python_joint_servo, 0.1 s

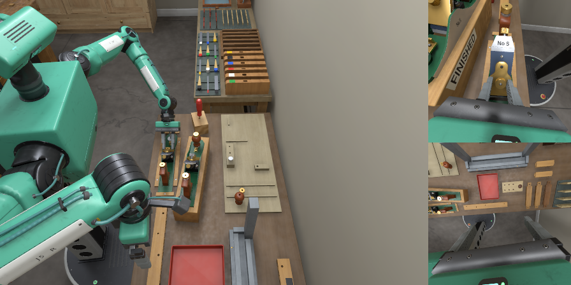R joints 13 118 9 118 125 -96 29, 376 -438 523, 0 0 -100, 0 -100 0, 110. L joints 60 68 -103 118 107 -33 -77, 371 200 66, -8 -69 -71, -98 18 -6, 32. Torso joints 691. Base. Camera 497 -705 1116, 7 65 -76, 99 -12 -1
right.servo_j([0.235, 2.060, 0.158, 2.063, 2.189, -1.676, 0.506])
right.gripper.move(0.110)
left.servo_j([1.041, 1.188, -1.793, 2.065, 1.863, -0.580, -1.350])
left.gripper.move(0.032)
torso.move(0.691)
base.move(0.000, 0.000, 0.000)

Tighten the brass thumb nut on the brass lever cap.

right.servo_j([0.234, 2.061, 0.160, 2.061, 2.190, -1.677, 0.505])
left.servo_j([1.091, 1.185, -1.850, 2.067, 1.883, -0.561, -0.872])
